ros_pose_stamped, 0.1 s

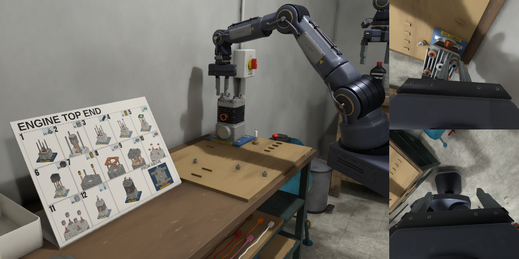R 340 -125 1209, 0 0 -100, 0 -100 0, 110. L 556 447 1073, -1 1 -100, 59 80 0, 22. Base. Camera -724 959 1298, 92 -28 -27, -29 -96 0
right_pose: {position: {x: 0.3405, y: -0.1249, z: 1.2095}, orientation: {x: 1.000, y: 0.000, z: -0.001, w: 0.000}}
right_gripper: {position: 0.1100}
left_pose: {position: {x: 0.5560, y: 0.4466, z: 1.0729}, orientation: {x: -0.313, y: -0.950, z: -0.001, w: 0.005}}
left_gripper: {position: 0.0221}
base: {forward: 0.0000, left: 0.0000, turn_left: 0.000}

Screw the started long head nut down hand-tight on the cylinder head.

right_pose: {position: {x: 0.3405, y: -0.1248, z: 1.2095}, orientation: {x: 1.000, y: 0.000, z: -0.001, w: 0.000}}
left_pose: {position: {x: 0.5561, y: 0.4464, z: 1.0729}, orientation: {x: -0.207, y: -0.978, z: -0.001, w: 0.003}}
left_gripper: {position: 0.0001}
